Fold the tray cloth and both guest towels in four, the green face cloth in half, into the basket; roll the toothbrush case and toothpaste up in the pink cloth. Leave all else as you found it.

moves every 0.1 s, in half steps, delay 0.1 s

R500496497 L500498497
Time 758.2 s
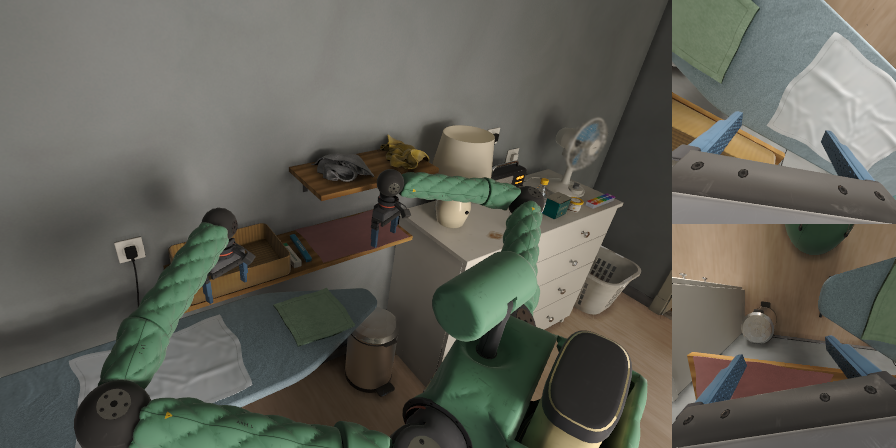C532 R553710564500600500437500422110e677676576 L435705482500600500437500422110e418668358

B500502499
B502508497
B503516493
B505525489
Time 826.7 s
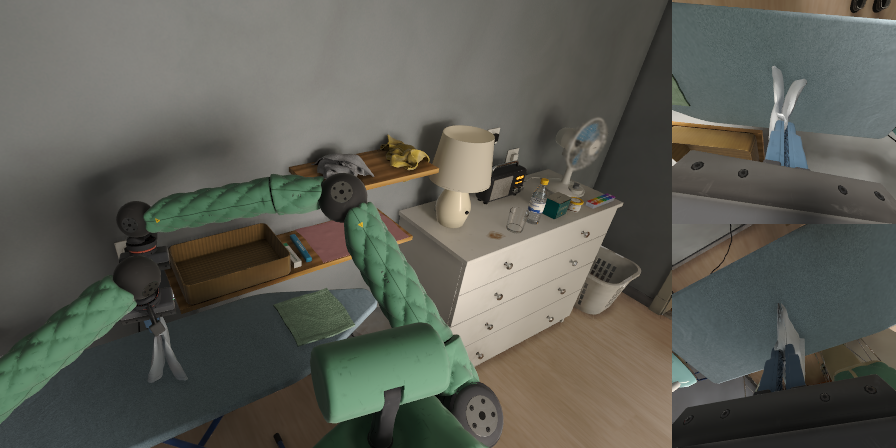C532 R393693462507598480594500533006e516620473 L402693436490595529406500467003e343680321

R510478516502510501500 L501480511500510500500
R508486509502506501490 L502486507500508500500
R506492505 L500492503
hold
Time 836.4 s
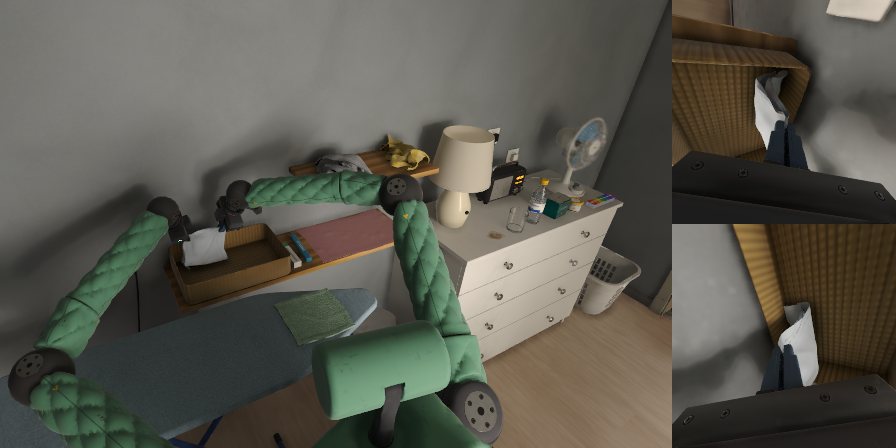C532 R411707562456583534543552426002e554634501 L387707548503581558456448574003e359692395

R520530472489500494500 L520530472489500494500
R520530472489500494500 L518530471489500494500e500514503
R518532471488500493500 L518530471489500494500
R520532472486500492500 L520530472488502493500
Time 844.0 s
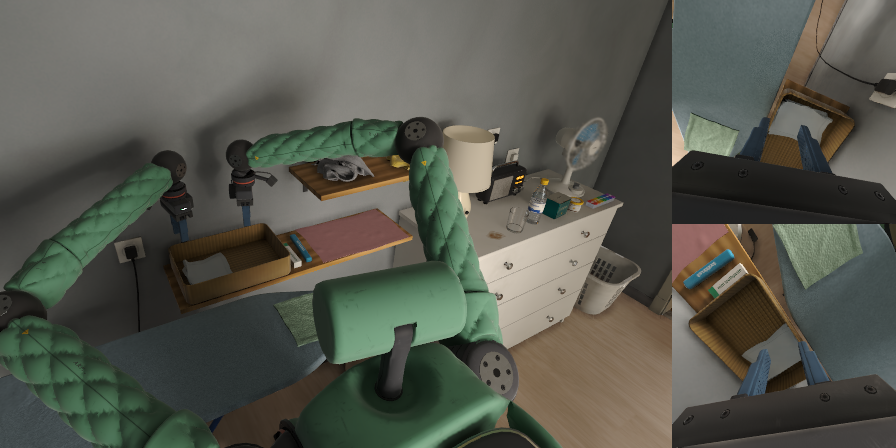C532 R441678535500600500517500402040e560594496 L398678510500600500435500576040e359650392

R504458498e480480509 L504458498e506470515
R503458500e481480511 L503458500e506468515
R503460500e481478511 L503458500e506468515
R504456498e480476509 L504456498e506466515
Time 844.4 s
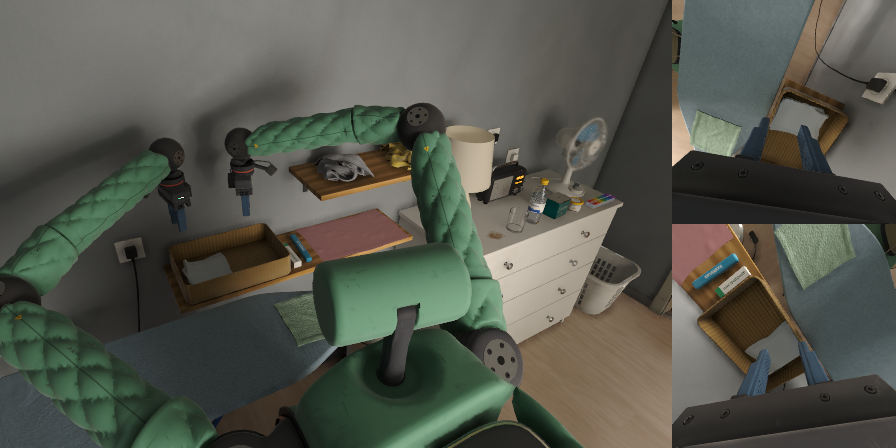C532 R441669535500600500518500402040e560585496 L398669510500600500435500576040e359641392

R504454498e481476508 L504456498e506466515
R504458498e480478509 L504458498e508468516
R504462498e478480511 L504460498e506470515
R503466500e480482512 L503464500e506470515
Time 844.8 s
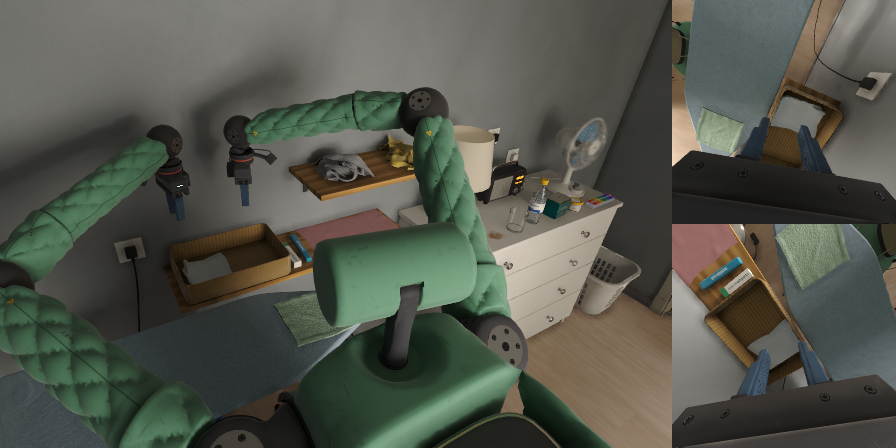C532 R441661535500600500517500402040e560576496 L398660510500600500435500576040e359632392

R503474500e480488512 L503474500e506478515
R504486498 L504488498
hold
hold
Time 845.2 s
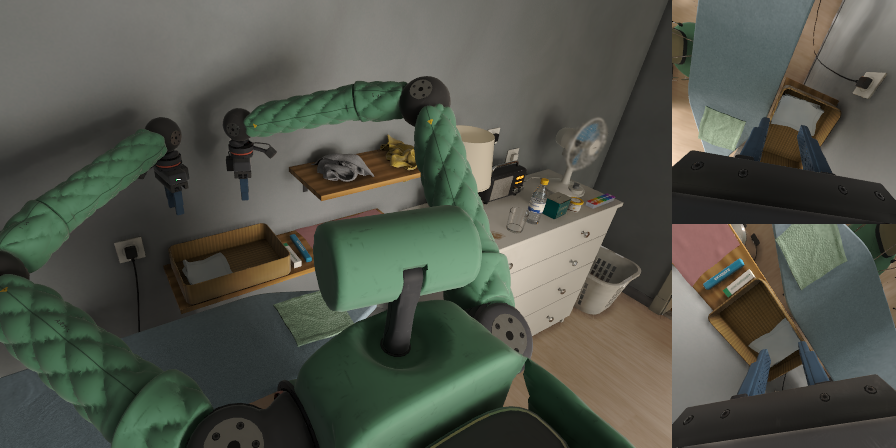C532 R441657535500600500517500402040e559570497 L398657510500600500435500576040e359626391

hold
R504496498 L504494498
hold
Re485532522
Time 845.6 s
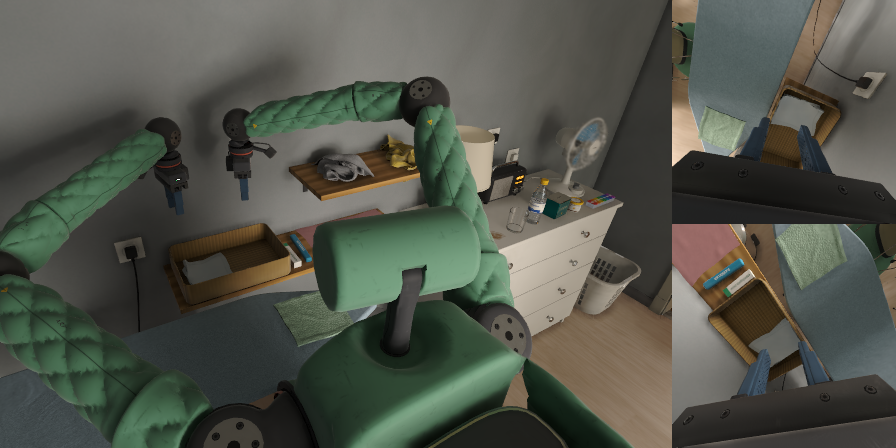C532 R441657535500600500517500402040e560570496 L398657510500600500435500576040e359626391

Re497556539
Re501572550
Re501578550
R503498500e498580547
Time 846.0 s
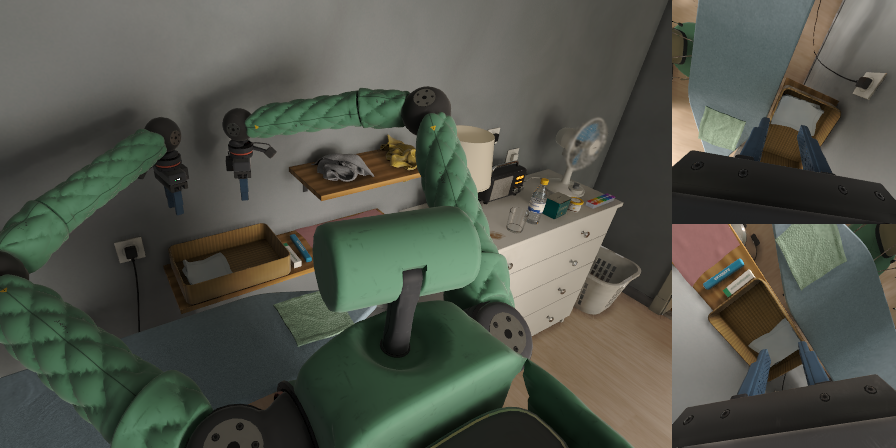C532 R441657535500600500518500402040e562577502 L398657510500600500435500576040e359626392

Re496580543
Re493580541
Re491580537
Re488582534
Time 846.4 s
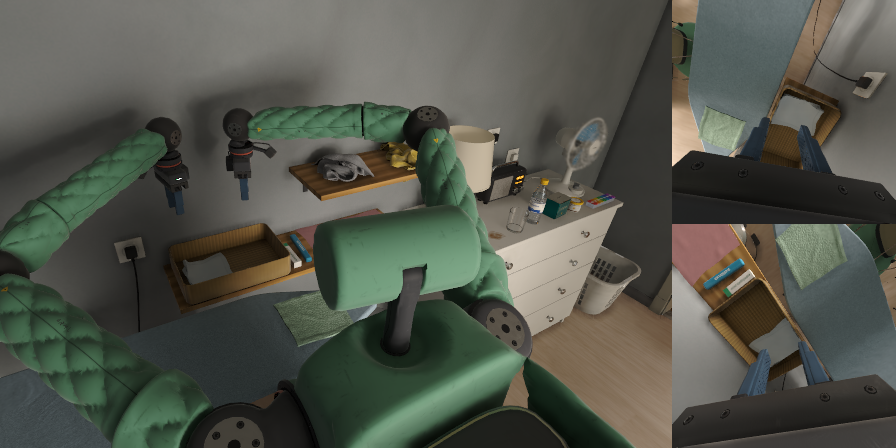C532 R441657535500600500517500402040e566591510 L398656510500600500435500576040e359626391

Re485582532
Re482584529 L503496500
Re480582525
Re477584523
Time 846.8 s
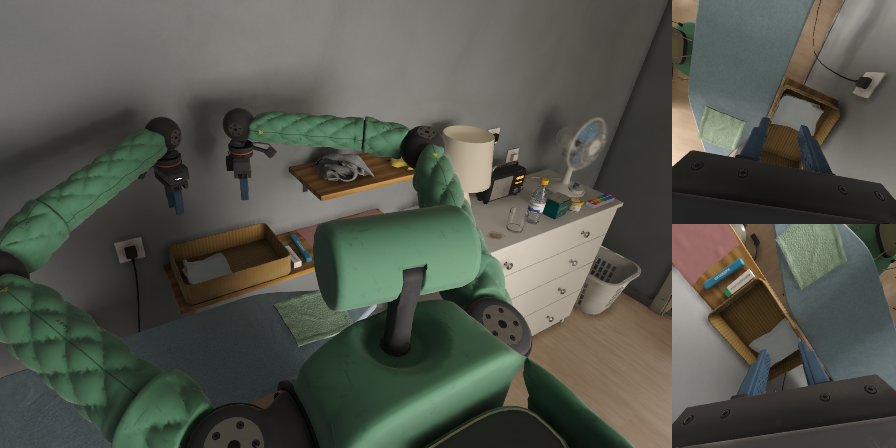C532 R441657535500600500517500402040e567606517 L398657510500600500435500576040e359626391

R502496497e477582520
Re472580516
Re473572512
hold
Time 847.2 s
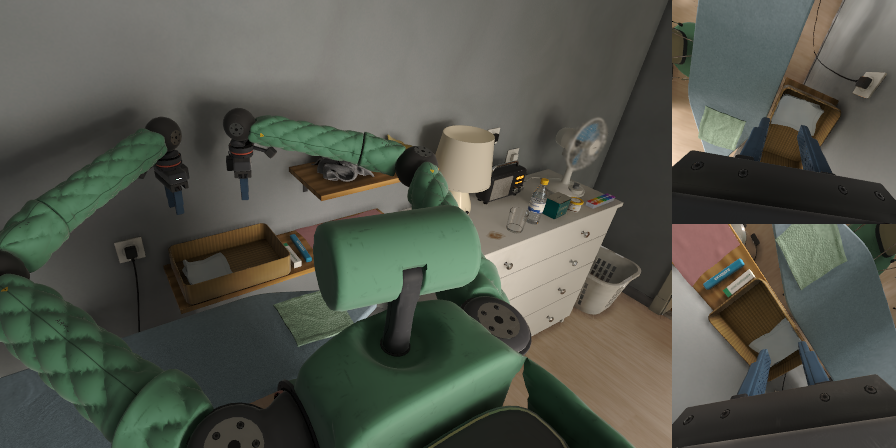C532 R441657535500600500517500402040e566622521 L398657510500600500435500576040e359626391

hold
hold
hold
B500496500
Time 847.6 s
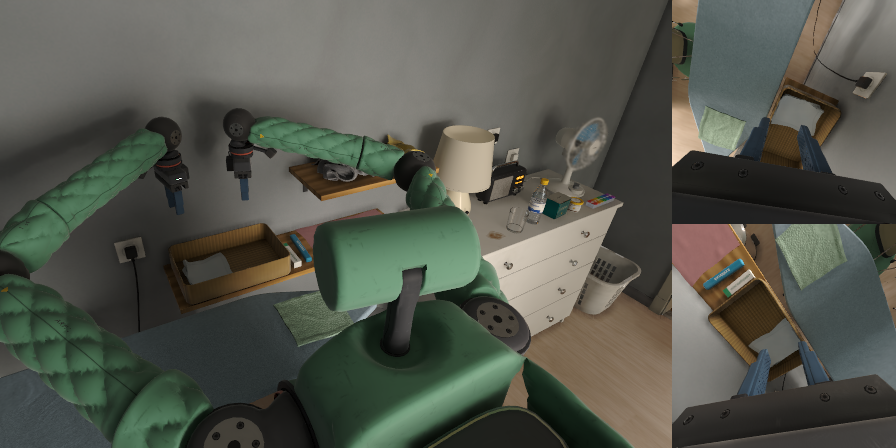C532 R441657535500600500517500402040e565626521 L398656510500600500435500576040e359626391

B500487500
B500475500
B500464500
B500455501
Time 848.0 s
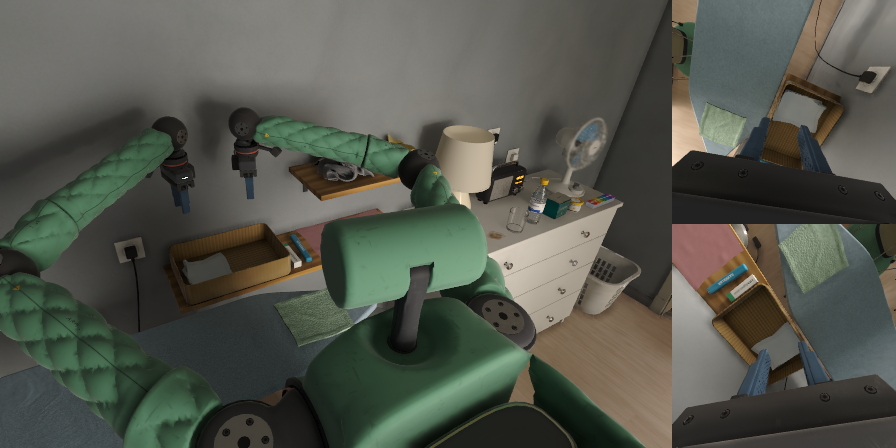C532 R449657540501600500517500402040e575626526 L406657515501600500435500576040e368626397

B500447501
B500444500
B500446500
B500452499
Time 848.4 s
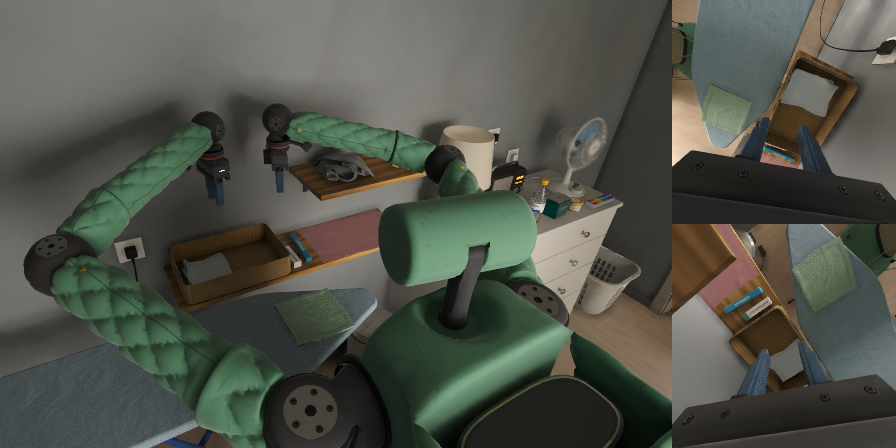C532 R470657552500600500517500402040e593626538 L427656527500600500435500576040e387626408

B500458499
B500468499
B500479499
B500491500
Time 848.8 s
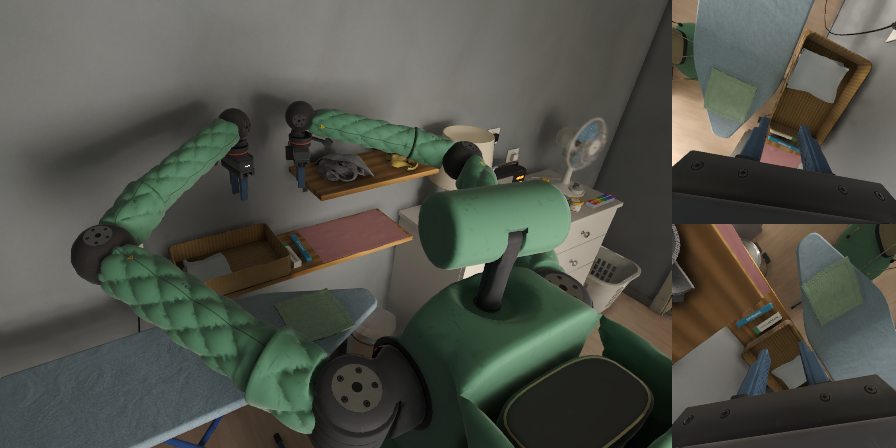C532 R482657559500600500517500402040e604625544 L438656534500600499435500576040e398626414

hold
hold
hold
hold
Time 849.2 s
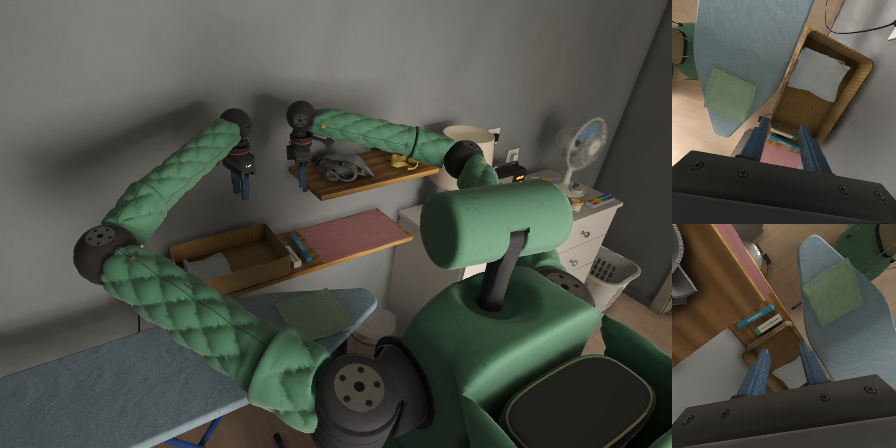C532 R481657559501600500517500402040e606625546 L438657534500600500435500576040e400626415

hold
R513494503500496500500e491498498 L509494505502498501500
R518488507500492500500e500486497 L510490510
R527480511500486500500e511476496 L514484521504496501500
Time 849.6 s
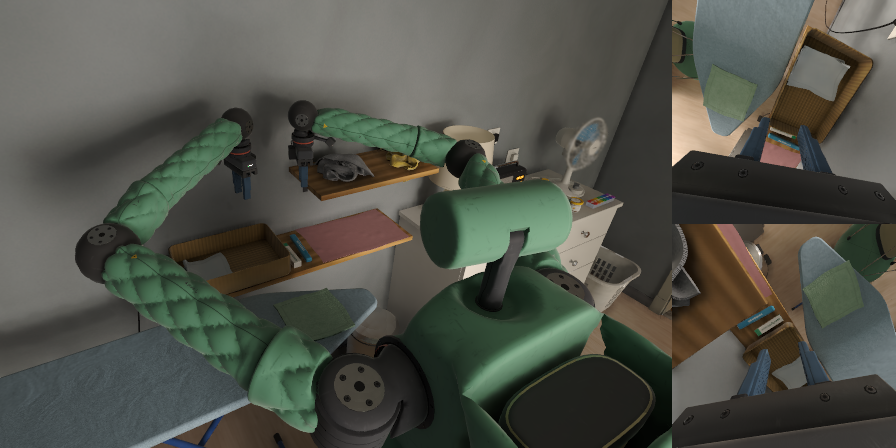C532 R483656560500600500519500402040e607625545 L439656535500600500435500576040e400626416

R539472518500480500500 L521480532507494501500
R548468526500478500500 L526478541508492499500
R555466531500474500500 L530474549510490500500
R558464533500472500500 L533472552510490500500
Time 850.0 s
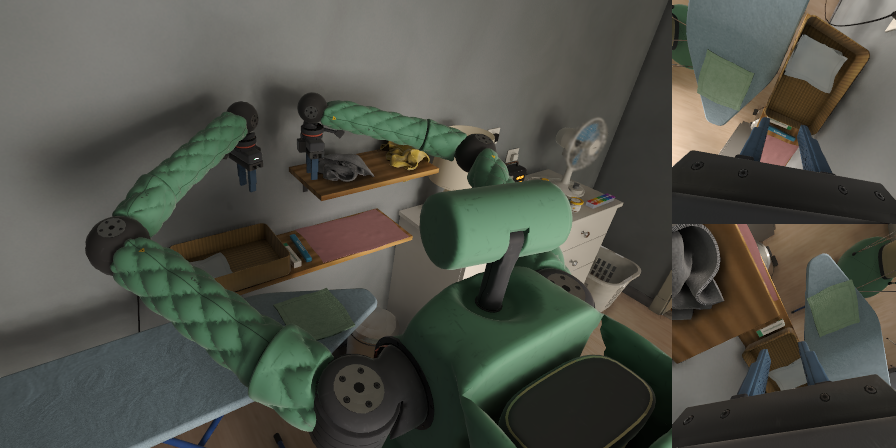C532 R492650565501600500536500407040e616619545 L444652544500600506430496571040e405624423

R558464530499470502500 L531472551510490500500
R558464530500470500500 L530472549512492502500e537490550
R556466529500472500500e524496499 L529474546512492502500e537492550
R554468528500472500500e528478494 L528476545510490500500e538496548
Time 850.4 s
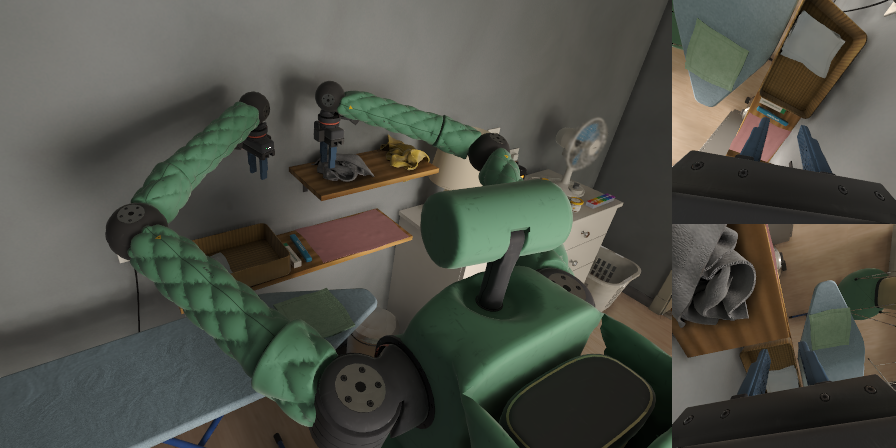C532 R503644572500600500554500416040e623619545 L449647554499599512426491567040e409622429

R555474531502470501500e526476493 L529482546508490499500e540500550
R554484535500470500500e522496497 L531486545508490499500e540502550
R553494537500472500500 L532490543508492499500e538506546
R553500540500472500500 L535494543508490499500
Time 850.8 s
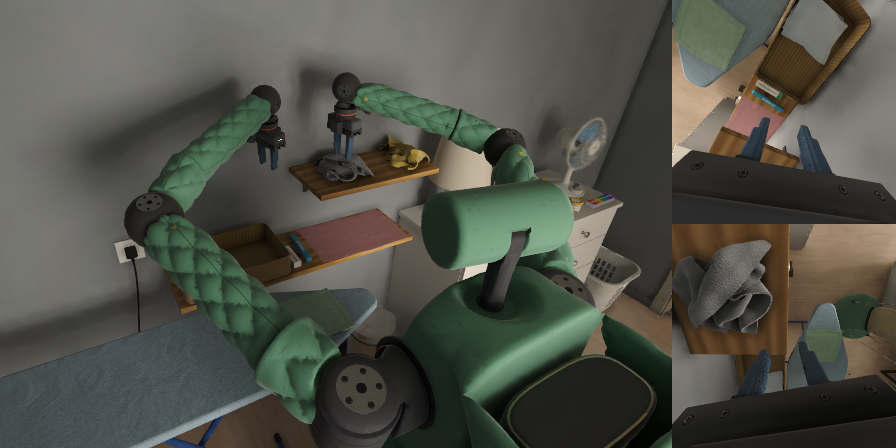C532 R515640579500600500571500430040e633614543 L456644564498598518421487560040e416619436

R553504540501472498500 L534496540508490499500
R550502537501472498500 L533496539507492498500
R551502535500472500500 L531496538507492498500
R553502537500472500500 L533496539508490496500
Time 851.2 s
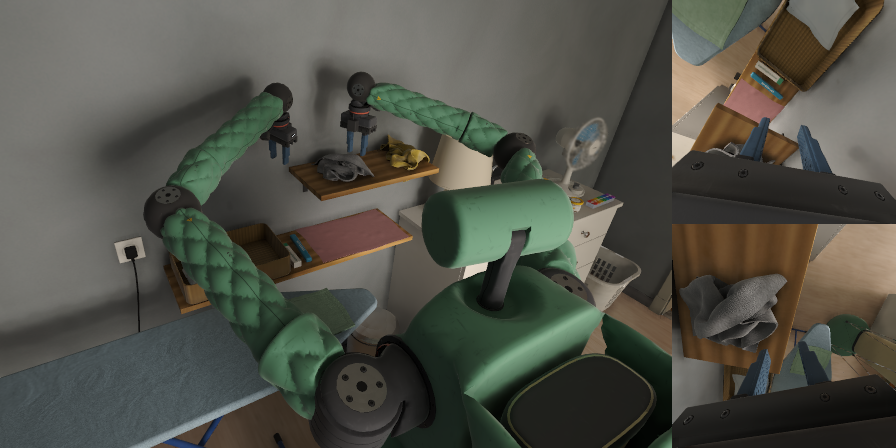C532 R527641589500600500584500446040e641617543 L464644574498597523417485554040e422619443

R551502538502470501500 L534496540510490497500e545508546
R550502537502470501500 L533498539508490499500e546502542
R553502537501472498500 L533496539507492498500
R553502540501472498500 L533496539507492498500
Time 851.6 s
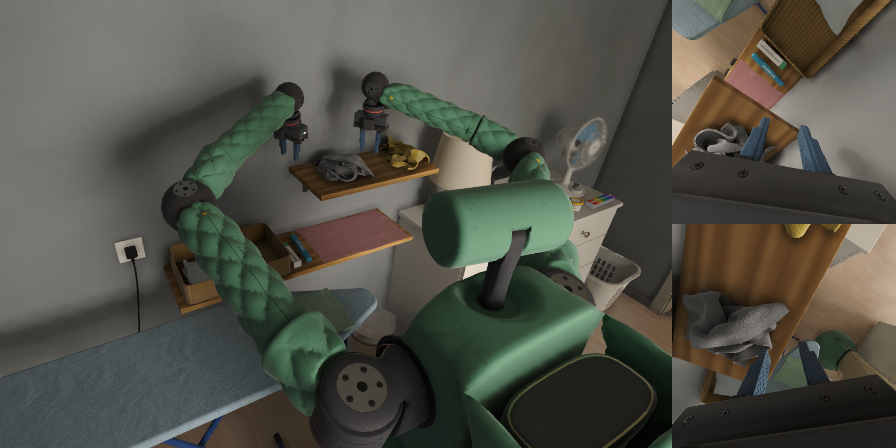C532 R538643598499600500594501466040e648620543 L471644584497596528413484547040e429619450

R548502536500472500500 L533496539507492498500
R543502532500476500500 L527496534507492498500
R537502527501480498500 L523496529506492499500
R526500518501484498500 L518496519506494499500
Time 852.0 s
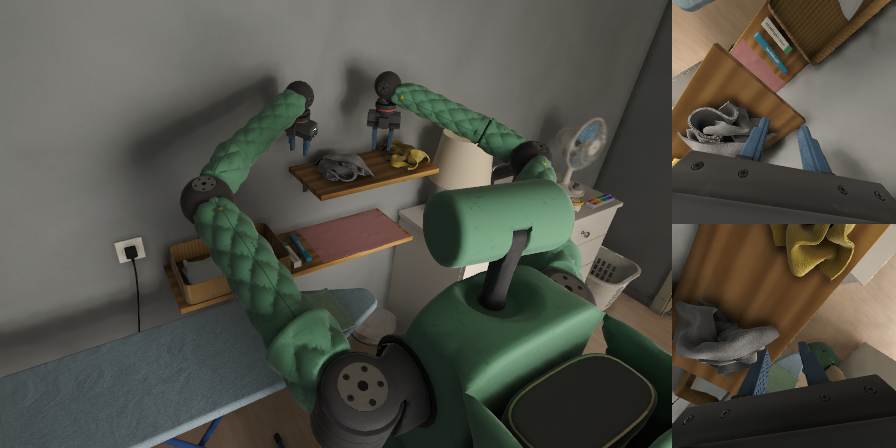C532 R549644606500600500599500485040e653622542 L478644593497595532410483541040e437619456

R518498509500490500500 L511496509
R509496502500496500500 L503496500
hold
hold
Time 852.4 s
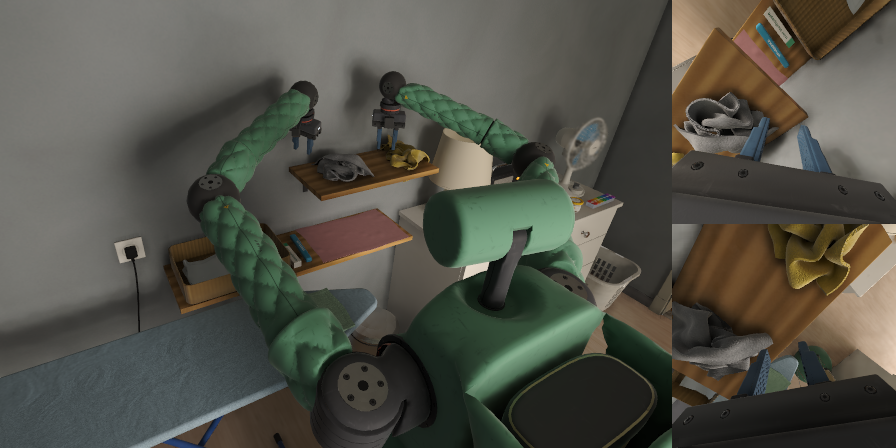C532 R552644609500600500600500492040e655623542 L480644595497594534410483539040e440619459

L500498497
hold
hold
R498496496
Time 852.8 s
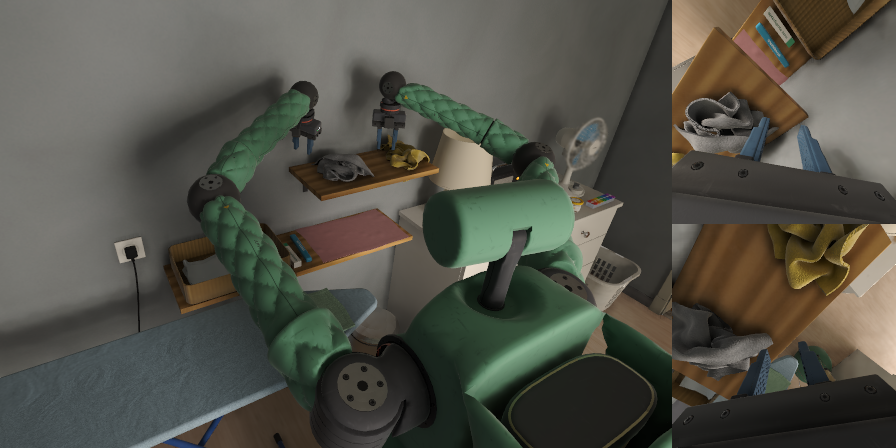C532 R552644609500600500600500492040e655623542 L480644596497594534410483539040e440619459

R495494493e479498504 L498496493
hold
hold
hold
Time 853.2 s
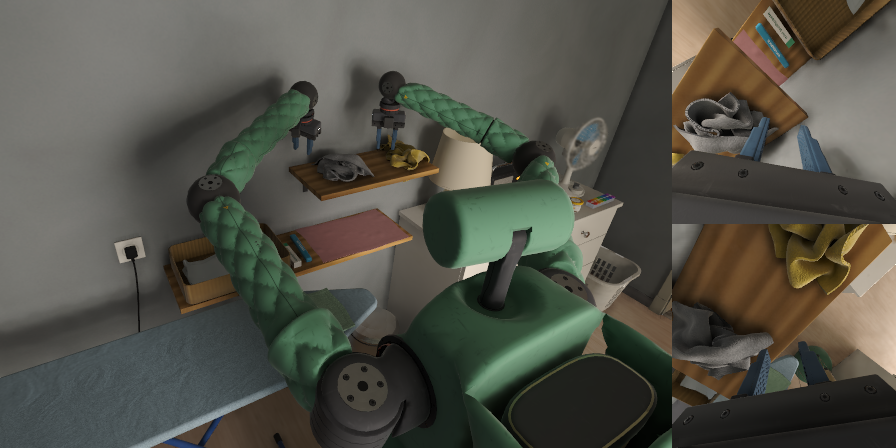C532 R552644609500600500600500492040e655622541 L480644595497594534410483539040e440619459

hold
R500498497503496500500
R499500494506494499500
R497500490508490499500 L498496496
R496500489510484497500
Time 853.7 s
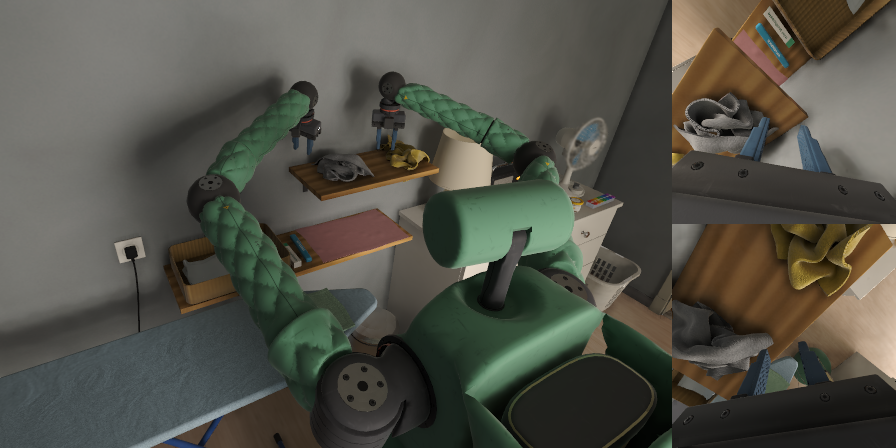C532 R552645609500600502600500494040e656622541 L480644595497594534410483539040e440619459

R496502489514480496500
R496504489517478495497
R496504489515478497500
R494504488515478497500
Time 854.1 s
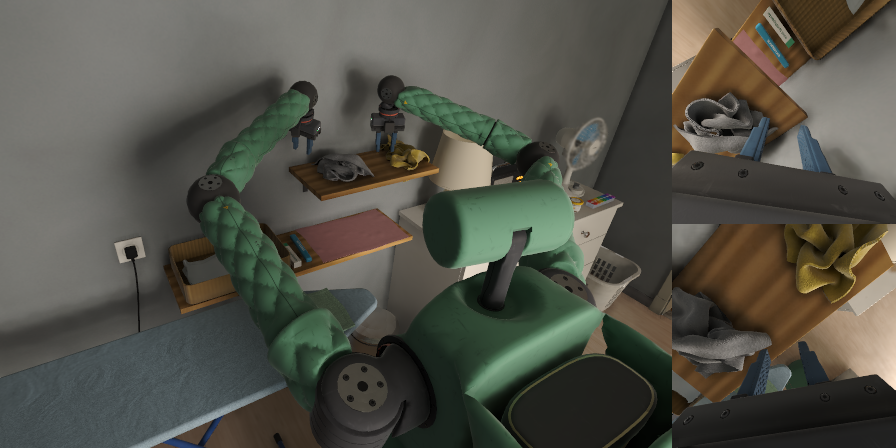C532 R551646607502599511600497508040e658622541 L480644595497594534410483539040e440619459

R494504488517478495500
R496502489517478495500
R496502489515478497500
R494502488515478497500
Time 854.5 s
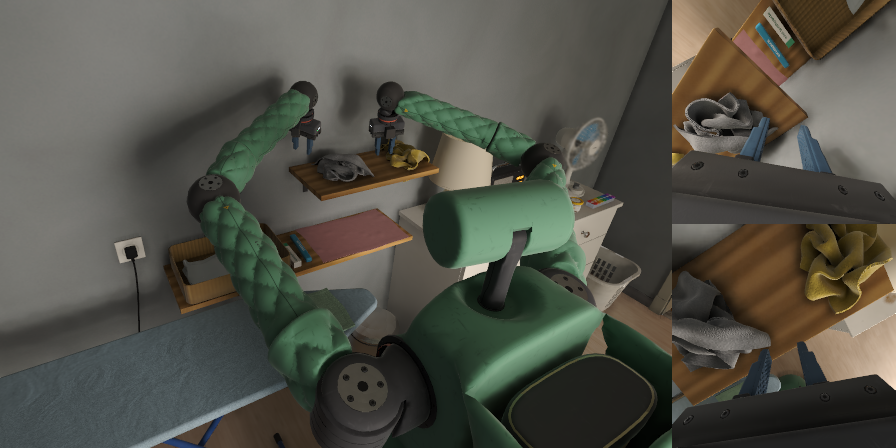C532 R551648605502597523597492524037e662623540 L480644595497594534410483539040e440619459

R494504488515478497500
R494504488517478495497
R494504488517478495497
R493502487517476498500
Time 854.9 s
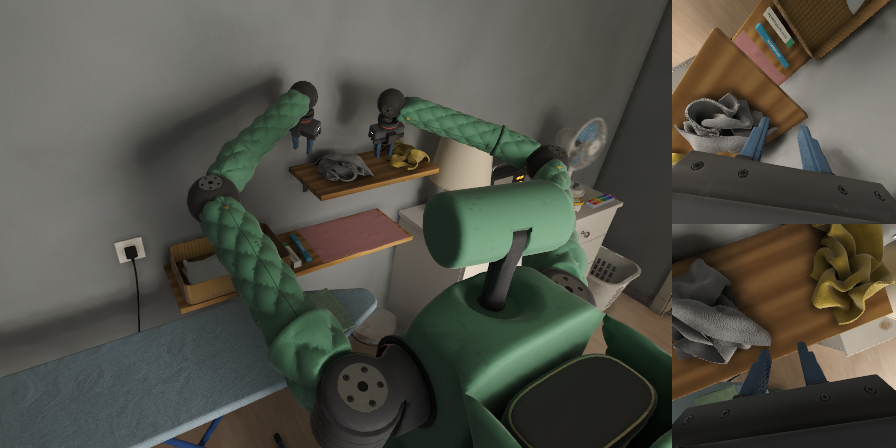C532 R549649603500593537590485540036e666624539 L480644595497594534410483539040e440619459

R494502488515478497500
R494502488517478495500
R492504488517478495500e506506499
R492504488515478497500
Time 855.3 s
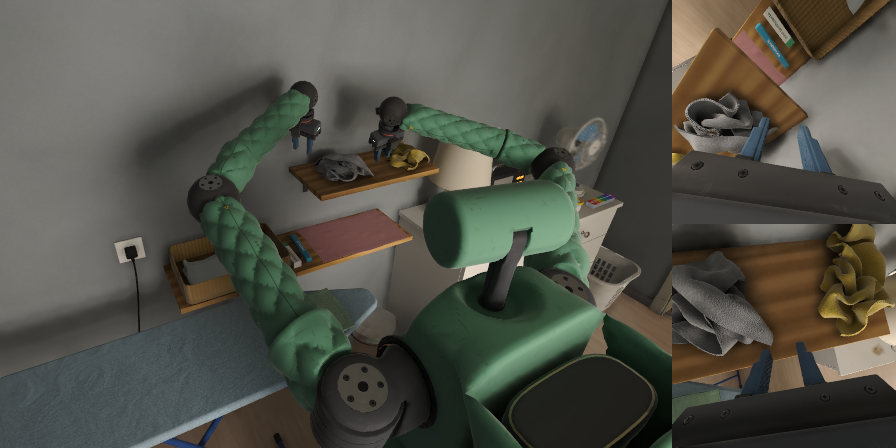C532 R548650602496589546583478551034e669625538 L480644595497594534410483539040e440619459

R493502487515478497500
R494502488515478497497
R494502488517478495500
R493502487517478495500
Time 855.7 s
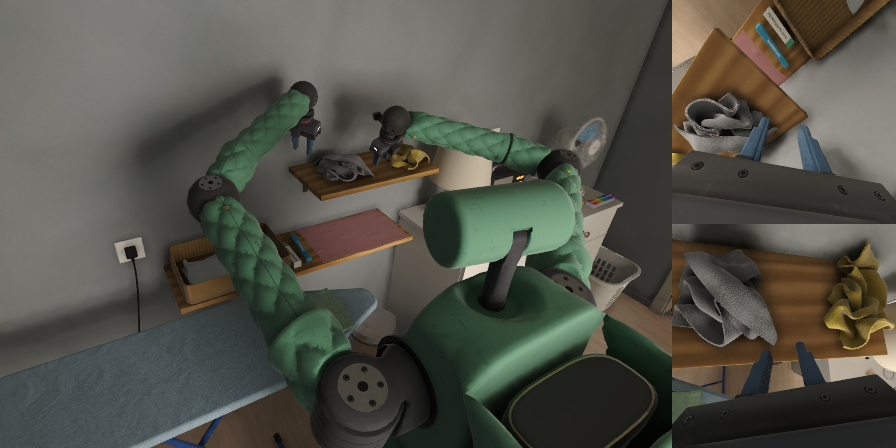C532 R547652600489582556572468562034e674627536 L480644595497594534410483539040e440619459

R493502487515476497500
R493502487515478497500
R493504487515478497500
R490504487515478497500
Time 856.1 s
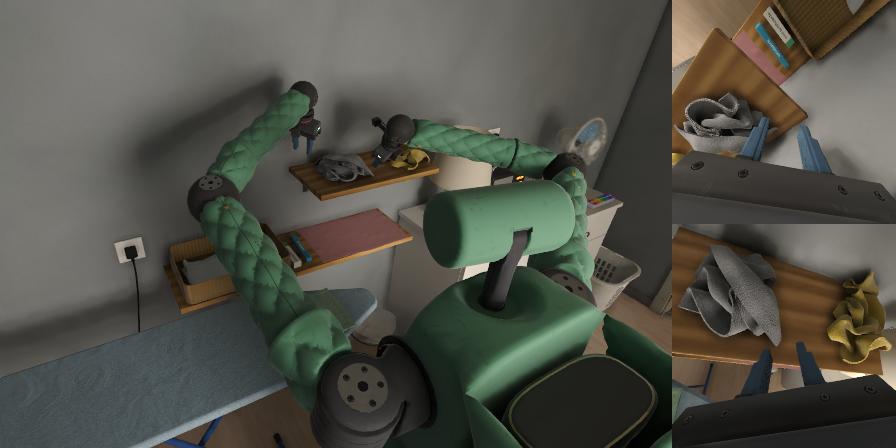C532 R546653598482576562561459568031e678628535 L480644595497594534410483539040e440619459

R490504490515480497500
R492506494512482497500
R492510501510486497500e495508503
R491512508506492499500
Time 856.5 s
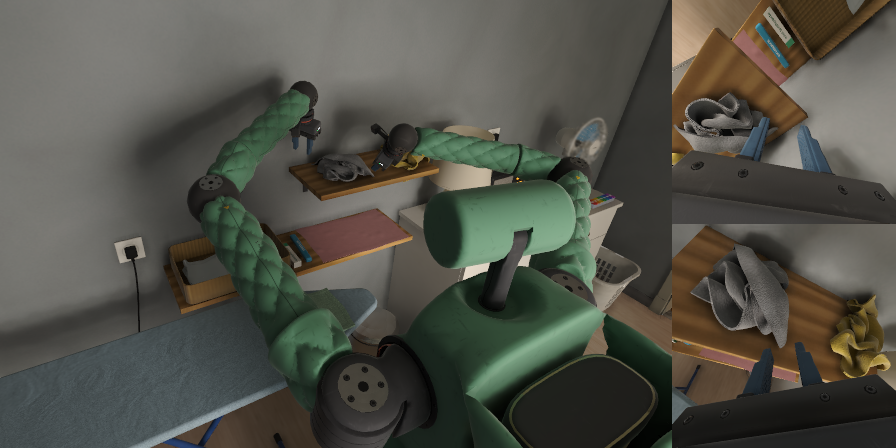C532 R544655597474570567549450571031e681631534 L480644595497594534410483539040e440619459

R490512510503496500500
R491514511
R493510509
R496506505
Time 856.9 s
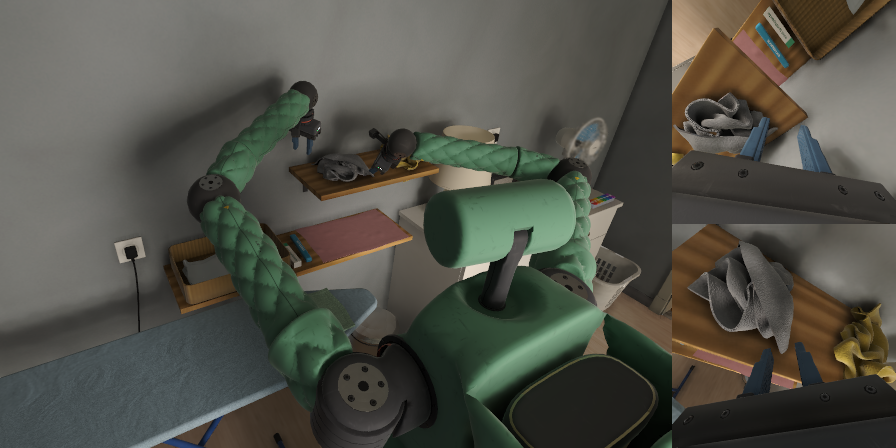C532 R542659600472568568546448572031e680632534 L480644595497594534410483539040e440619459

R498500499
hold
hold
hold
R498498499
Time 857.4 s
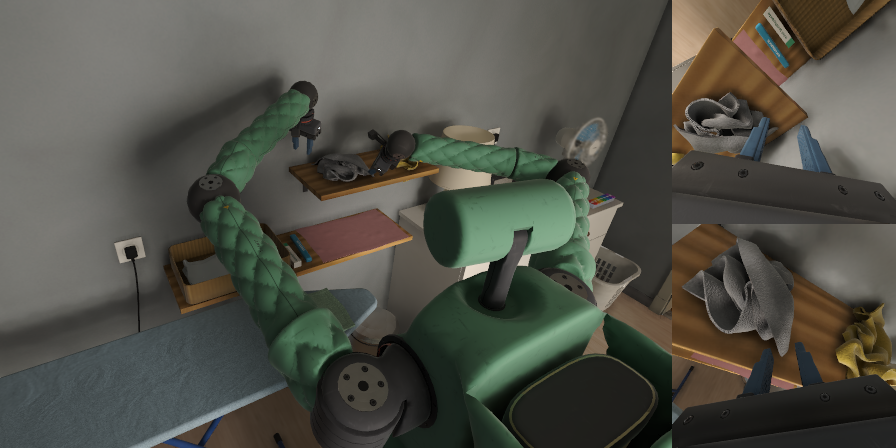C532 R542660600472568567546448572031e680632534 L480644595497594534410483539040e440619459

R497500500
R495502503
R495506506
R494510511
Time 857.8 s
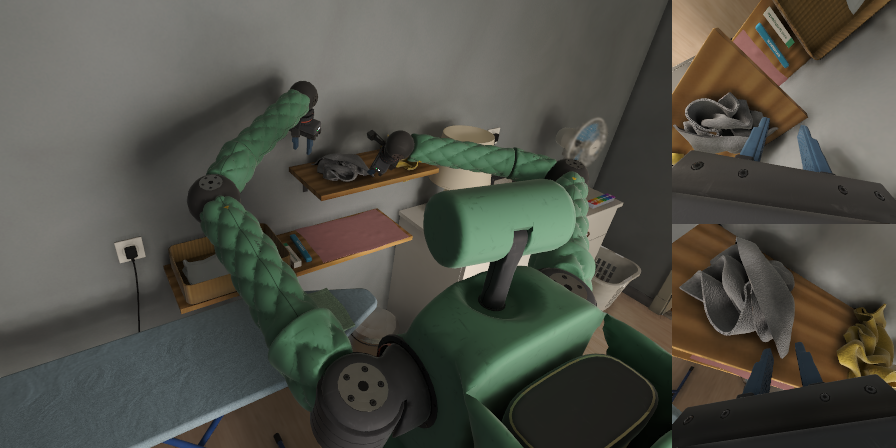C532 R541661602472568567546448572031e679633535 L480644595497594534410483539040e440619459

R493510512
R491510511
R493510509
R493510509
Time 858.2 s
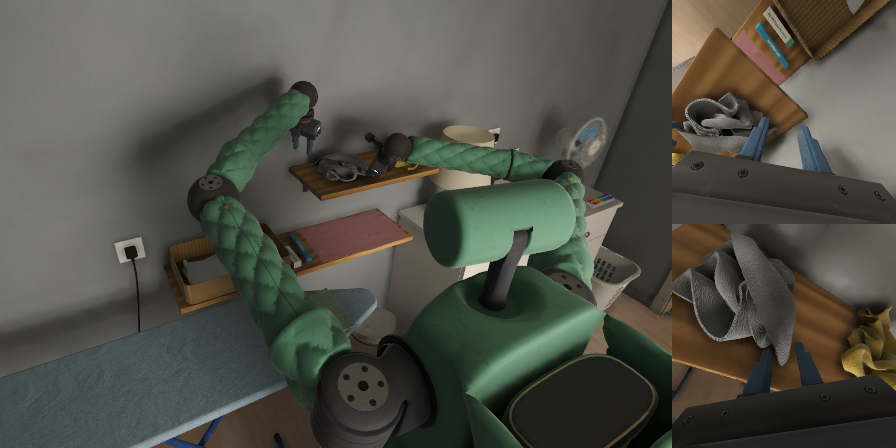C532 R540664605472568567546448572031e677634536 L480644595497594534410483539040e440619459

R494508508
R496504505
R497500500
hold
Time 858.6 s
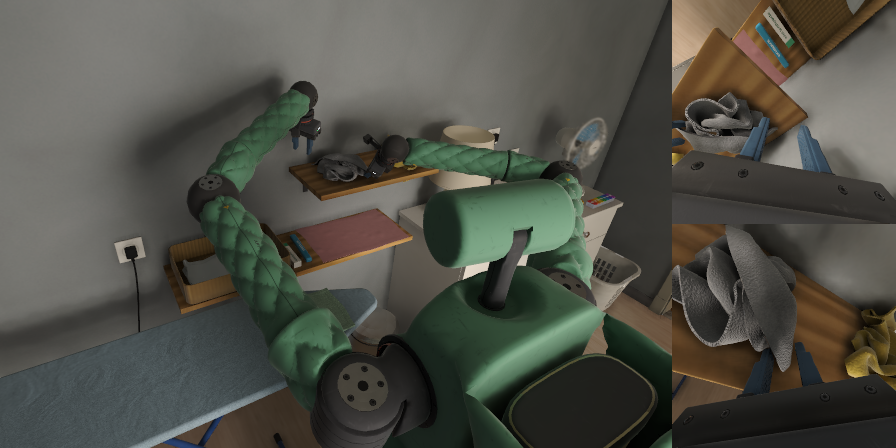C532 R539666607472568567546448572031e677635536 L480644595497594534410483539040e440619459

hold
hold
R498496496500500500469
hold
R500496497
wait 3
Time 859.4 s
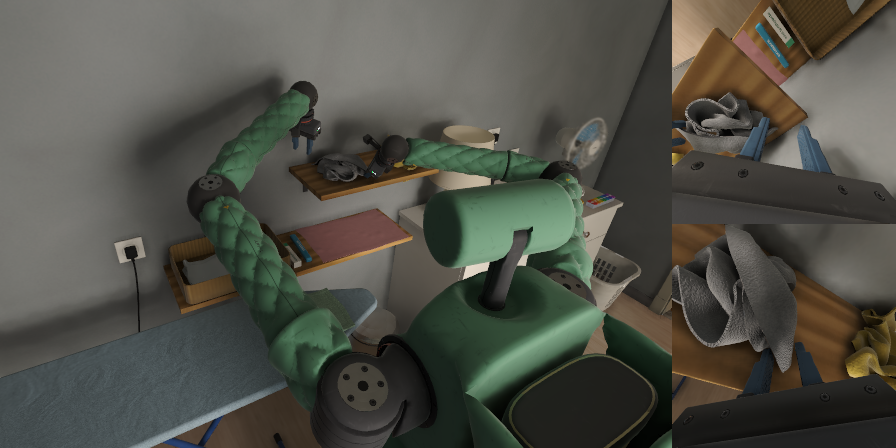C532 R539666607472568567546448572023e676635536 L480644595497594534410483539040e440619459

hold
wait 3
R498490496500498497500 L496494489
R498484496499496494500 L492492481500500497500
R497474495499494492500e482488506 L485488470501502496500
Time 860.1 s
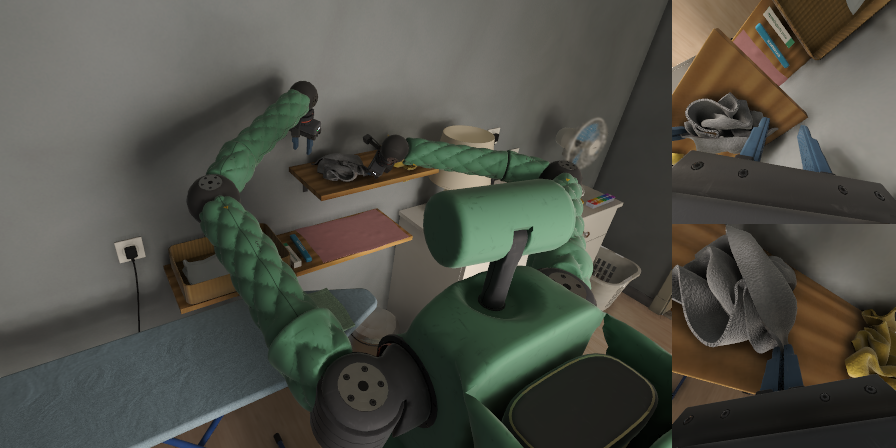C532 R539666607472569567545448572003e676635536 L480644595497594534410483539040e439619458

R497466495497492490500e481480505 L480486461499504494500e483506489
R498458493497490488500 L477484451499506494500
R499452494497488485500 L474482446499506494500
R499452494497486482500 L474482443499506492500
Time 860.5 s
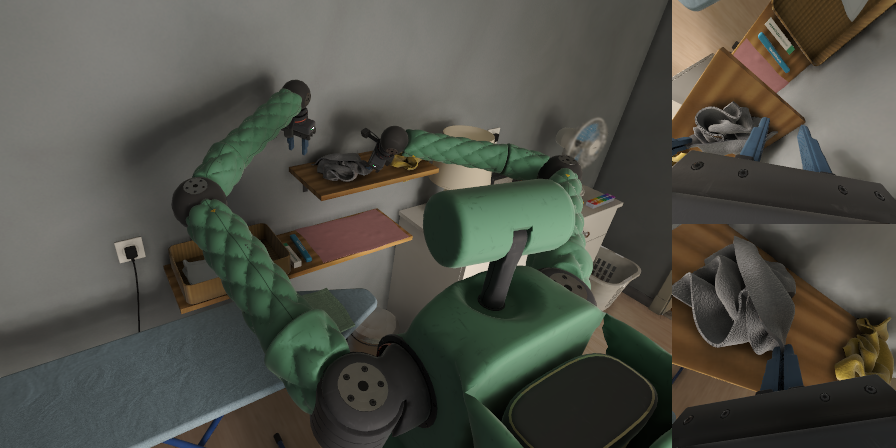C532 R538660607473572564537446576003e675630536 L476641588501594534410486542040e432619452

R498450496497486482500 L474482443499506492500
R497450495495486483500 L475484444499506492500
R497446495497486485500 L475482444499508492500e472510475
R498442493496486486500 L481484441501508493500
